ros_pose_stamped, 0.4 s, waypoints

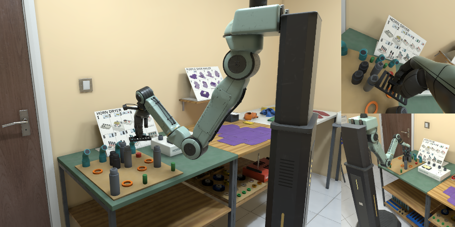R 642 -55 189, -1 1 -100, 72 -70 -1, 6, tips 19 47 149, 31 71 150, 9 72 150, -13 51 67. Base. Camera -232 968 584, 54 -82 -21, -84 -55 -2
pose: {position: {x: 0.6425, y: -0.0552, z: 0.1894}, orientation: {x: -0.921, y: -0.390, z: 0.001, w: 0.005}}
gripper: {position: 0.0058}
thumb: {thumb_x: 0.0188, thumb_y: 0.0467, thumb_z: 0.1485}
index: {index_x: 0.0315, index_y: 0.0712, index_z: 0.1497}
middle: {middle_x: 0.0086, middle_y: 0.0719, middle_z: 0.1496}
ring: {ring_x: -0.0134, ring_y: 0.0512, ring_z: 0.0670}
base: {forward: 0.0000, left: 0.0000, turn_left: 0.000}

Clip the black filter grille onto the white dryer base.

pose: {position: {x: 0.6232, y: -0.1980, z: 0.2133}, orientation: {x: -0.873, y: -0.487, z: 0.003, w: -0.001}}
gripper: {position: 0.0000}
thumb: {thumb_x: 0.0231, thumb_y: 0.0768, thumb_z: 0.1349}
index: {index_x: 0.0284, index_y: 0.0556, index_z: 0.1440}
middle: {middle_x: 0.0070, middle_y: 0.0575, middle_z: 0.1428}
ring: {ring_x: -0.0134, ring_y: 0.0513, ring_z: 0.0669}
